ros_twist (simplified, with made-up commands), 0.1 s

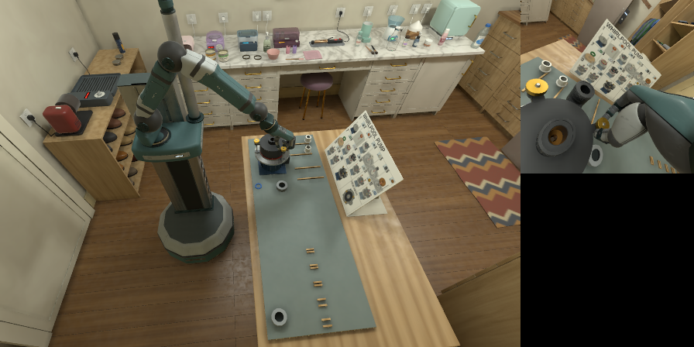R 173 583 1074, 0 0 -100, 22 98 0, 10, tips 16 29 124, 15 64 126, 7 45 69. Base. Camera 985 396 1921, -62 6 -78, 10 99 0

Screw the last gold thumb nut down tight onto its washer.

twist: {linear: {x: 0.000, y: 0.000, z: 0.000}, angular: {x: 0.00, y: 0.00, z: 0.00}}
gripper: {position: 0.014}
thumb: {thumb_x: 0.006, thumb_y: -0.030, thumb_z: -0.001}
index: {index_x: -0.005, index_y: 0.032, index_z: -0.001}
middle: {middle_x: 0.000, middle_y: 0.000, middle_z: 0.000}
cmd_vel: {linear: {x: 0.000, y: 0.000}, angular: {z: 0.00}}
